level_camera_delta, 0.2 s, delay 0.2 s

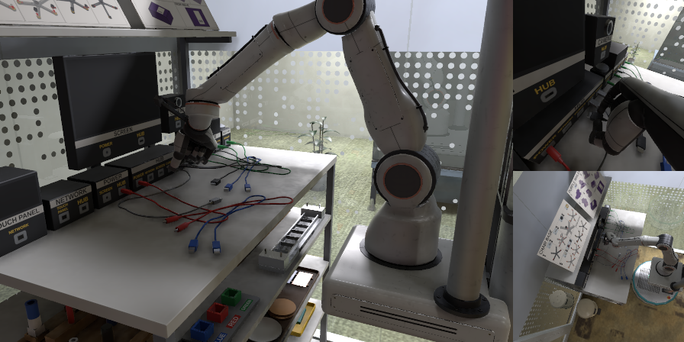R -247 374 1220, -45 89 8, 17 0 98, 5, tips 24 49 153, 25 85 156, 9 64 89, -15 61 80, -31 59 73. Base. Camera 415, 0 30 95, 100 1 0

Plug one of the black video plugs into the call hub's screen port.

R483524505502521509495t502512495i502488495m500500500r500501500l501500500 B500500500
